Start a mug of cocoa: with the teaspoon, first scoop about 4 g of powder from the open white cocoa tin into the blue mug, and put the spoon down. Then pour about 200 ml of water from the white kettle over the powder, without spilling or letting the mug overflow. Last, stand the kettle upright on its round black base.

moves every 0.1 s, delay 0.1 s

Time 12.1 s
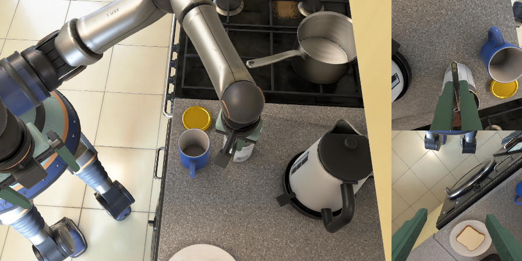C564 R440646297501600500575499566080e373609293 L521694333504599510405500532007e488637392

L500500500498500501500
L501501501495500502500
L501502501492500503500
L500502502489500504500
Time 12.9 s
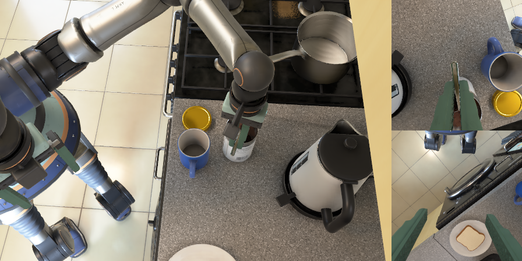C564 R440646297501600500575499566080e373609293 L521695335494598483405500533007e489645404

L502498507483500506500
L503497508484500506500
L503498508484500506500
L503498508484500506500
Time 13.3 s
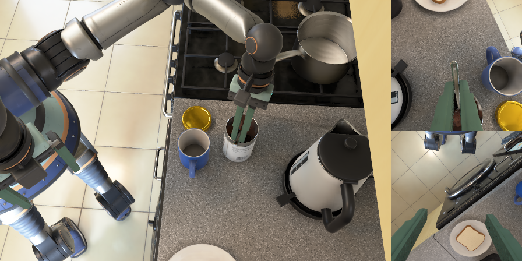C564 R440646297501600500575499566080e373609293 L523694338485590458405500532007e487656415

L503499509484500506500
L503499509484500506500
L503499510483500506500
L504500511483500506500
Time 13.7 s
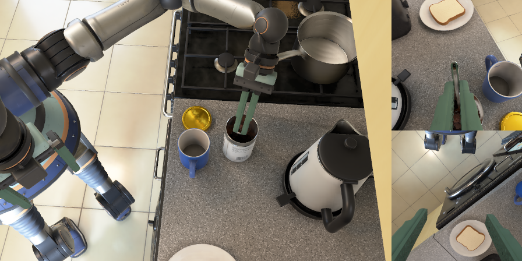C564 R440646297501600500575499566080e373609293 L524693342478575437405500532007e485668423

L504501511484501505500
L504500511484500506500
L503500510485500506500
L503500509487500505500
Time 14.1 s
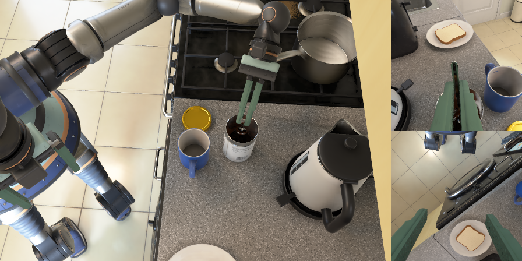C564 R440646297501600500575499566080e373609293 L526693347473554420405500532007e481678427

L502500506491500503500
L502500504494500502500
hold
hold
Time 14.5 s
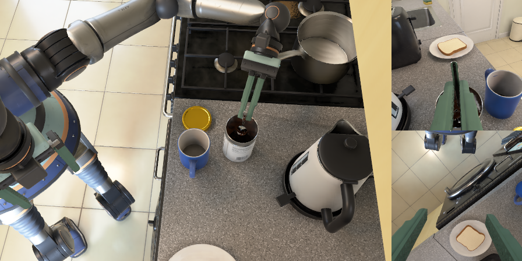C564 R440646297501600500575499566080e373609293 L527693350471542414405500532007e480682428

hold
L498503495502500499500
L496507490504500499500
L495513487505500498500
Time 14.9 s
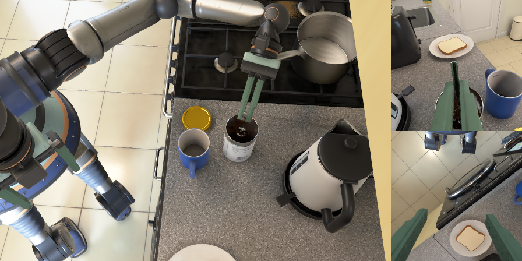C564 R440646297501600500575499566080e373609293 L526694348471544415405500532007e480682428

L495517486505500498500e501495500
L497519491e500495501
L499519496502500500500e499498501
L500518499502500499500
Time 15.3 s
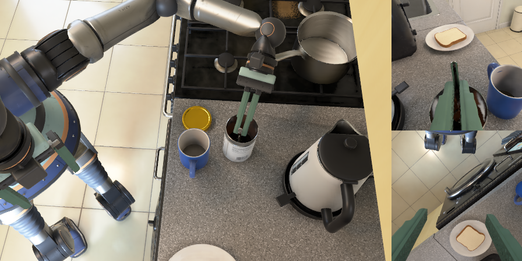C564 R440646297501600500575499566080e373609293 L525702344472550418405500532007e480680428

L500516500502500499500
L500511500506500498500
L500506500511500496500
L500504501515500494500
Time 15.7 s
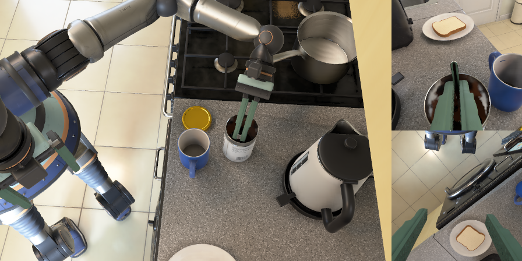C564 R440646297501600500575499566080e373609293 L525708343473556422405500532007e480680428

L501505504516500494500
L502505505516500495500
L502503504514500495500
L501497501511500496500
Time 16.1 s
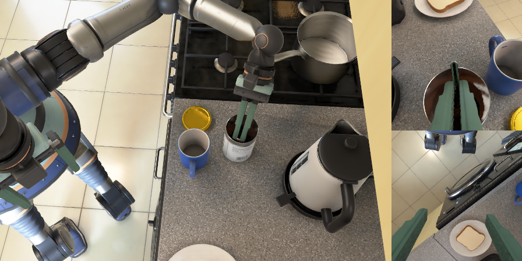C564 R440646297501600500575499566080e373609293 L525710345478575438405500533007e482676426

L499491498509500497500
L498488494509500497500
L497487492510500496500
L496489491512500495500
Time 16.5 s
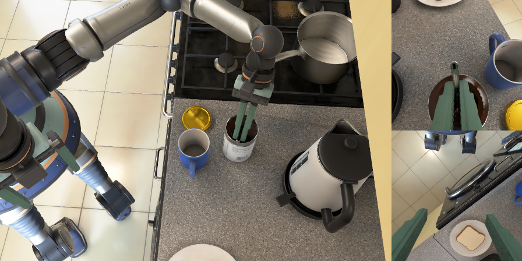C564 R440646297501600500575499566080e373609293 L525706343482584449405500533007e485670423

L496491490515500494500
L496493490516500494500
L496495490517500494500
L497497491517499494500
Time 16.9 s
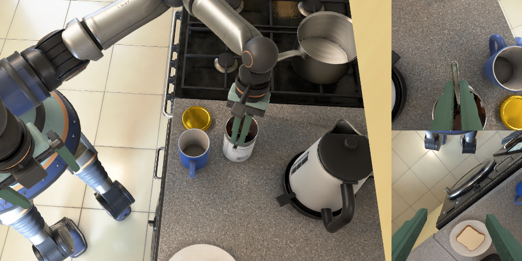C564 R440646297501600500575499566080e373609293 L523702339490595470406500533007e488658416

L497497491517499494500e505475470
L497497492516500495500
L498496492516500495500
L498491494513500495500
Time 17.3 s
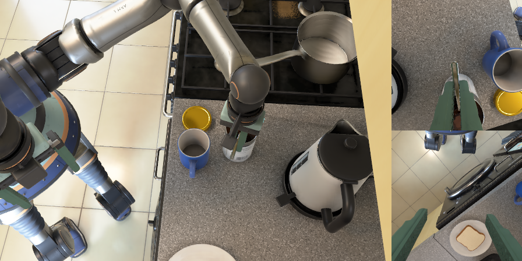C564 R440646297501600500575499566080e373610293 L522701335498600495405500532007e490647403

L498485495510500496500
L499484497506500498500
L499486499504500499500
L500492500
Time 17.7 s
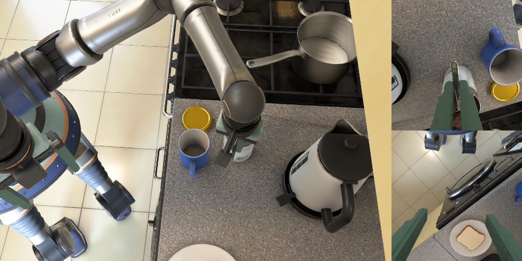C564 R440646297501600500575499566080e373610293 L521695333503600509405500532007e489639393

hold
hold
hold
hold
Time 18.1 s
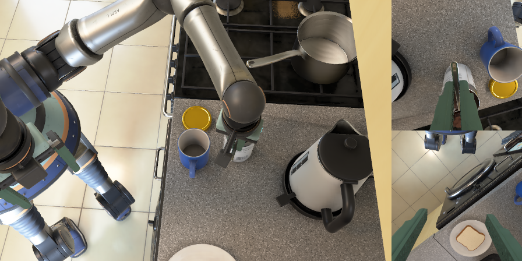C564 R440646297501600500575499566080e373610293 L521694333503599510405500532007e489638392

L494501498
L487502496
L478503493501500499500
L471505490
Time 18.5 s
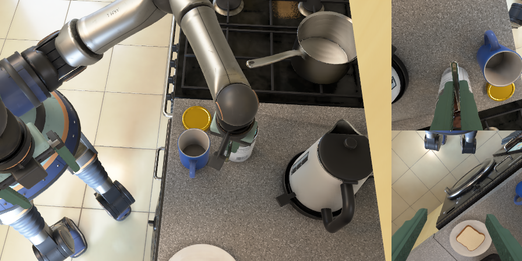C564 R440646297501600500575499566080e373610293 L517694332503599510405500532007e488638392

L467506488501500500500
L467505489501500500500
L468505489e499496493
L467505489e499496492
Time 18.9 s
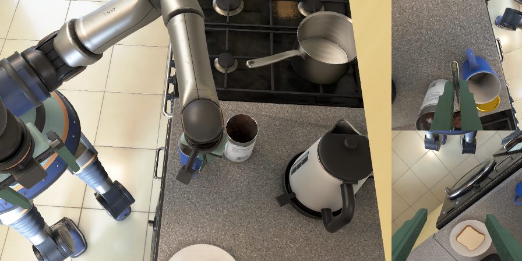C564 R440646297501600500575499566080e373610293 L503697327504599512405500532007e487635390

L470505491499500501500e499497496
L476503493495500502500
L486500498490500504500
L496497503485500506500
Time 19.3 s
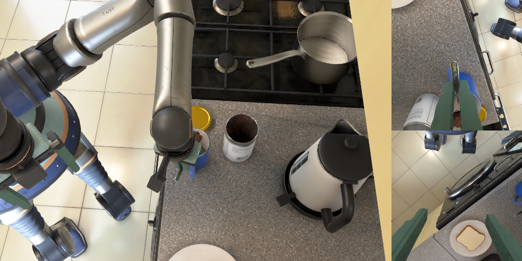C564 R440646297501600500575499566080e373609293 L491698323502600507405500532007e487634389

L501497506483500506500
L503496507482500506500
L503496507483500507500
L503496507484500507500
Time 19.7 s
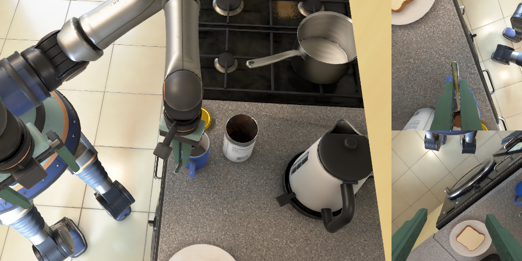C564 R440646297501600500575499566080e373609293 L492697326494598481405500532007e487644406

L503497508484500506500
L503497509483500506500
L503497510482500506500
L504498511483500506500
